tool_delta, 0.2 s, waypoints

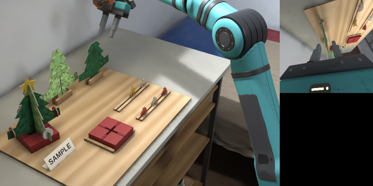R -114 659 1324, -30 83 -48, 85 0 -53, 36. Camera 842, 1 57 82, 100 -1 0

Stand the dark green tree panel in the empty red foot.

R500499502
